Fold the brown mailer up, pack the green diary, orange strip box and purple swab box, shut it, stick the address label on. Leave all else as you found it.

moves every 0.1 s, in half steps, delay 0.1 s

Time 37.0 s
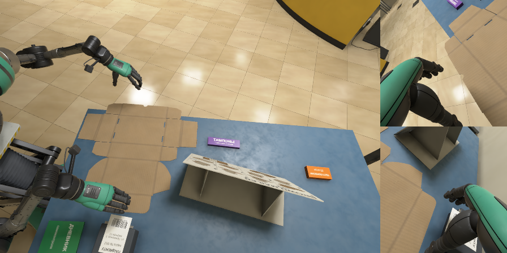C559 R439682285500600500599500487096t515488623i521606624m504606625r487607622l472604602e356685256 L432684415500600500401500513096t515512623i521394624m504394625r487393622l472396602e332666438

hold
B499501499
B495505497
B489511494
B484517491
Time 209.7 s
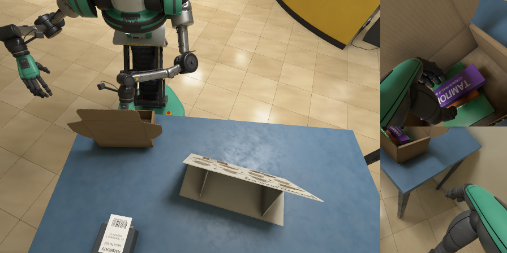C559 R346677409510599514530510405096t515481619i520609623m504613621r488614618l472611598e321666498 L436701367500600500505500600054t515488624i521419626m504419625r487418622l472416609e502674444

L499430502
L498422504
L498448504
L502480501
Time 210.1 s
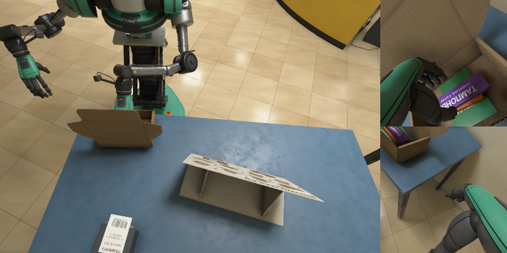C559 R346677409510599513530510405096t515481619i520609623m504613621r488614618l472611598e321666498 L435687368500600499506501600054t515488624i521419626m504419625r487418622l472416609e500670440

hold
hold
L500500500
hold
R516488487497502501500t500507503i501492502m500495503r500494503l500495503 L516498509500510500500t500493500i500506500m500506500r500506500l501505500e526498504
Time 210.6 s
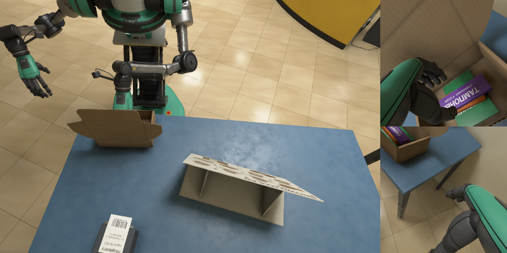C559 R346677409510599514530510405096t515481619i520609623m504613621r488614618l472611598e321666498 L436686368500600500505500600054t515488624i521419626m504419625r487418622l472416609e500670440

R548470461490504503500t500512505i501486503m500489504r500489504l500491506 L546494521500530500500t500488500i500511500m500511500r500511500l501510500
R573456443486506503500t500512504i500487501m500488503r500488503l500490506 L570490529500544500500t500496500i500501500m500501500r500505500l500506500
R581452438483506504500t500509502i500491499m500489501r500490501l500492505 L578488532502550501500t500492499i500503499m500501499r500505500l500506500
R579452439483508504500t500506501i500492499m500489500r500490500l500495503 L577488533502552501500t500498500i500505500m500504500r500504500l500502500
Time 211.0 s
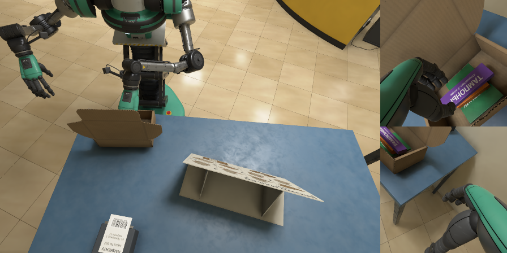C559 R354672402509599508527505404093t515491624i521595626m504603625r488604621l472603603e319663491 L444685371500600499524500597038t515479624i521426626m504426625r487427622l473424609e512670444

R577454438484508502500t500502500i500488500m500488500r499487500l500497502e510486416 L575488534500552500500t500497500i500505500m500505500r500504500l500504500
R578454436484506502500t499501500i500487500m500488500r499487500l501494503e529500408 L569490532500548500500i500504500m500504500
R580452435484506502500t500504500i500488500m500488500r500487500l501490503 L562496527502542501500t500497500m501500500
R581452438483508504500t500510500i500488500m500488500r500487500l500491503 L548508520502532501500t500491498i500505499m500501499
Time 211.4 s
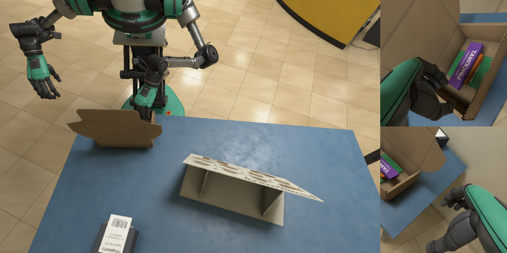C559 R373661387506600496522494403072t515496624i521579625m504587625r487587621l472595607e323659468 L461683379501600499560500580032t515476624i521430625m504429625r487430622l472428610e532668454

R582454441484508502500t500512500i500489500m500488500r500488500l500491501 L531520515501520503500t500499500i500501500m500501500
R583452443486508503500t500512500i500495500m500488500r500488500l500489500 L516528509501510503500t500502500i500499500m500502500
R585452446488508502500t500512500i500497500m500493500r500495500l500488500 L507536505500504500500m500501501
R589452452491508501500t500512500m500495500r500496500l500488500 L502530501
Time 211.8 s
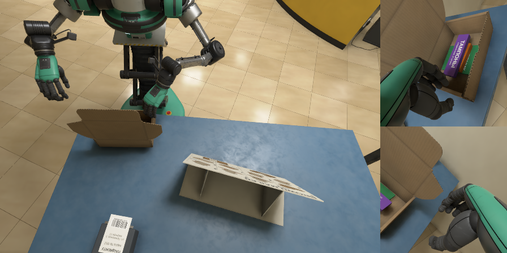C559 R390651374503599486516486402045t515510624i521568625m504571625r487571621l473580609e336657449 L467687382500600500570500571028t515474624i521432625m504430625r487430622l472428610e535668459

R591452457496510500500t500511500m500497500r500497500l500495500 L500516500
R593452458497510501500t500504500m499500500l500495500
R592452460497510501500t500503500i500497500m500498500l500498500
R593452462498512499500t500502500i500499500m500499500
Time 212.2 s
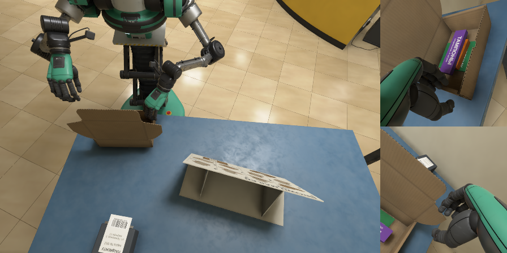C559 R409641364502599483510483402032t515521625i521567625m504569625r487568621l472571609e354650433 L467690382500600500570500571030t515475624i521431625m504430626r487430622l472428610e535669459

R593452462498512499500m500499500
R586460459498510499500t500508499i500498500m500498500e575440464
R571474458498508499500t500503500i500501500m500500501e552436473
R547496459498506499500t500502500m500501500e528448485 L500498500
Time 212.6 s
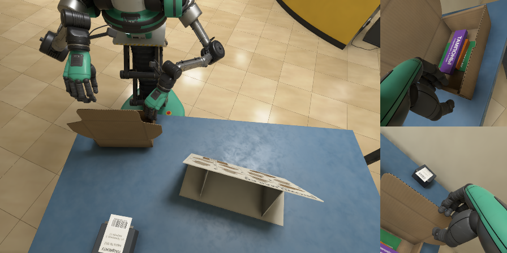C559 R428633355500599483502483401025t515526624i521565625m504567625r487568621l472570609e370637425 L467691382500600500570500571030t515475624i521431625m504430626r487430622l472428610e535669459

R519520463m500501500e509476495
R503534471e497502501
R498540484
R499530493
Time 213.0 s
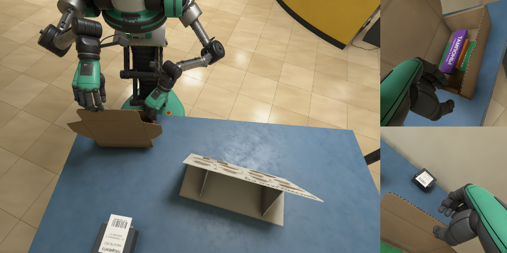C559 R432637348500599483500483401026t515526624i521567625m504568625r487568621l472570609e371635425 L467690382500600500570500571030t515475624i521431625m504430626r487430622l472428610e535669459

hold
hold
hold
hold
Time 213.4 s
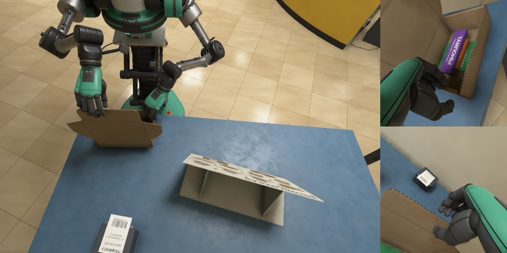C559 R432640347500598482500482402026t515526624i521567625m504568625r487568621l472570609e371636425 L467690382500600500570500571030t515475624i521431625m504430626r487430622l472428610e535669459

hold
L500506500
L500510500
L499514502
L499514502
